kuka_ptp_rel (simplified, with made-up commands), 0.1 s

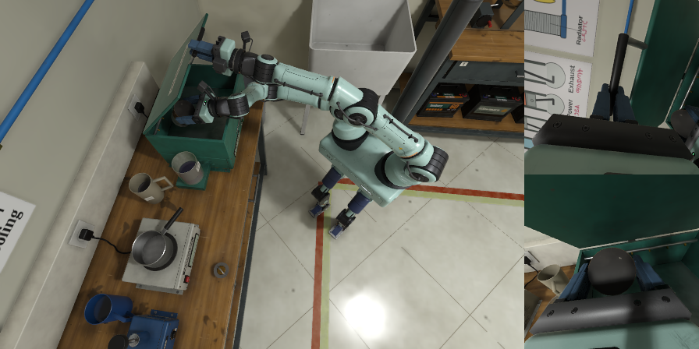R joints 67 78 120 106 17 -96 54, 472 -515 261, 60 -74 -29, -77 -64 5, 75. L joints -70 66 -18 34 70 -1 21, 363 -499 471, 52 -85 12, 9 -9 -99, 13. Torso joints 327. Camera 619 170 993, -24 -37 -90, -77 64 -6

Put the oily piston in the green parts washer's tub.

R: PTP_REL {A1 3.12, A2 1.24, A3 2.73, A4 1.47, A5 4.74, A6 0.61, A7 -2.72}
R: GRIP(64.6)
L: PTP_REL {A1 -0.01, A2 0.02, A3 -0.10, A4 -0.03, A5 0.08, A6 0.04, A7 0.02}
L: GRIP(0.4)
